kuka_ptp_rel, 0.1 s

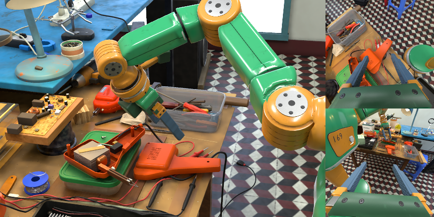R joints 37 48 -8 105 126 -96 130, 300 -92 867, -17 91 -38, 98 18 0, 80. L joints 120 27 98 92 82 97 -154, 286 416 775, 47 -31 -83, -62 -78 -6, 68. Torso joints 583. Camera -532 213 1280, 85 22 -48, 23 -97 -3

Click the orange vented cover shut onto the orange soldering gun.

L: PTP_REL {A1 -1.67, A2 0.39, A3 1.87, A4 -3.55, A5 -0.97, A6 0.06, A7 -0.40}
